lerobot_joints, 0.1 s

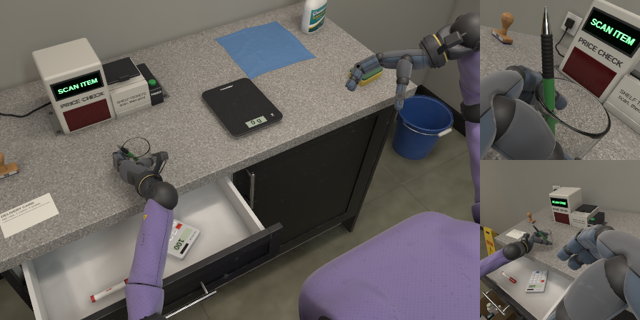R joints 135 29 -43 90 109 -90 79, 450 -65 1239, -28 69 -67, 94 34 -4, 83, tips 17 -11 104, 26 92 107, 7 92 107. L joints 99 55 -66 93 32 -53 129, 786 347 956, 77 -50 -40, -55 -84 0, 65, tips 17 4 106, 26 -76 107, 7 -76 107. Torso joints 117. Camera 3 504 1790, 57 -34 -75, -50 -87 1
{"right_j1.pos": 135.5, "right_j2.pos": 29.4, "right_j3.pos": -43.4, "right_j4.pos": 90.2, "right_j5.pos": 108.6, "right_j6.pos": -89.6, "right_j7.pos": 78.9, "right_grip.pos": 100, "right_thumb_x.pos": 16.7, "right_thumb_y.pos": -10.8, "right_thumb_z.pos": 104.2, "right_index_x.pos": 26.3, "right_index_y.pos": 91.7, "right_index_z.pos": 106.6, "right_middle_x.pos": 7.2, "right_middle_y.pos": 91.7, "right_middle_z.pos": 106.6, "left_j1.pos": 98.8, "left_j2.pos": 55.1, "left_j3.pos": -66.3, "left_j4.pos": 92.7, "left_j5.pos": 32.4, "left_j6.pos": -53.1, "left_j7.pos": 128.7, "left_grip.pos": 78, "left_thumb_x.pos": 16.9, "left_thumb_y.pos": 4.2, "left_thumb_z.pos": 105.7, "left_index_x.pos": 26.3, "left_index_y.pos": -76.0, "left_index_z.pos": 106.6, "left_middle_x.pos": 7.2, "left_middle_y.pos": -76.0, "left_middle_z.pos": 106.6, "t1.pos": 117.0}

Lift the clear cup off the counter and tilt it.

{"right_j1.pos": 135.5, "right_j2.pos": 29.4, "right_j3.pos": -43.4, "right_j4.pos": 90.2, "right_j5.pos": 108.6, "right_j6.pos": -89.6, "right_j7.pos": 78.9, "right_grip.pos": 100, "right_thumb_x.pos": 16.7, "right_thumb_y.pos": -10.8, "right_thumb_z.pos": 104.2, "right_index_x.pos": 26.3, "right_index_y.pos": 91.7, "right_index_z.pos": 106.6, "right_middle_x.pos": 7.2, "right_middle_y.pos": 91.7, "right_middle_z.pos": 106.6, "left_j1.pos": 98.9, "left_j2.pos": 55.1, "left_j3.pos": -66.2, "left_j4.pos": 92.9, "left_j5.pos": 32.5, "left_j6.pos": -53.4, "left_j7.pos": 128.7, "left_grip.pos": 76, "left_thumb_x.pos": 17.1, "left_thumb_y.pos": 3.7, "left_thumb_z.pos": 105.9, "left_index_x.pos": 26.3, "left_index_y.pos": -70.9, "left_index_z.pos": 106.6, "left_middle_x.pos": 7.2, "left_middle_y.pos": -78.0, "left_middle_z.pos": 106.6, "t1.pos": 117.0}
